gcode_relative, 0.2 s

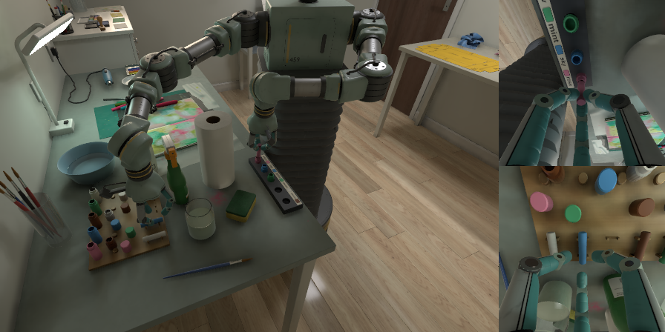R 576 -497 51, 0 0 -100, -98 19 0, 35, tips 0 -26 146, 22 13 147, -22 13 146. L 336 -186 98, -22 -5 -98, 65 -76 -11, 8, tips 0 11 146, 11 -6 146, -11 -7 146. Base. Camera 1094 -262 648, -76 4 -64, 6 100 0

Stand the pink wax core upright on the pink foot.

T1 G91 G1 X0.0 Y0.0 Z0.0 A0.0 B0.0 C0.0 S35.7
T2 G91 G1 X3.0 Y0.2 Z-2.5 A0.0 B0.2 C0.0 S0.0
